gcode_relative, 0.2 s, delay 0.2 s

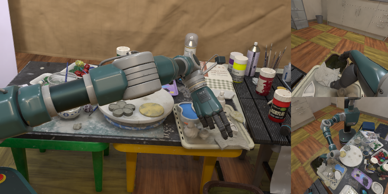R 663 -400 79, 34 -34 -88, -62 -78 6, 80, tips 15 0 125, 24 94 126, 6 94 125, -10 40 66, -21 39 60. Camera -65 -764 604, 63 61 -49, 72 -69 5

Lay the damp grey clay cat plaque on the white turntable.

G91 G1 X11.1 Y-5.7 Z-20.2 A0.5 B1.1 C0.1 S77.8
M100 (thumb) 0.0 -7.8 -0.7
M100 (index) 0.0 4.6 -0.7
M100 (middle) 0.0 4.1 0.0
M100 (ring) 0.0 0.0 2.5
M100 (little) -0.2 0.0 2.0
